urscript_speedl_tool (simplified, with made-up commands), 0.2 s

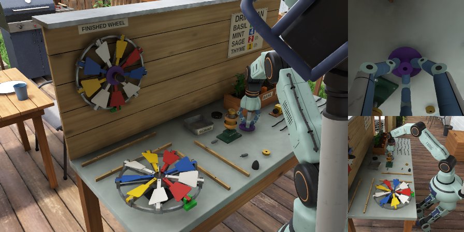R 353 730 1229, 0 100 0, 72 0 -70, 23, tips 0 -21 146, 16 9 146, -17 10 146. Base. Camera 1607, 0 49 87, 100 0 0

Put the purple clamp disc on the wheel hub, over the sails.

speedl(in_tool([0.000, 0.000, -0.155, 0.00, 0.00, 0.00]), a=5)
rq_move(240)
set_thumb([0.000, 0.000, 0.000])
set_index([0.000, 0.000, 0.000])
set_middle([0.000, 0.000, 0.000])
set_base([0.000, 0.000, 0.00])
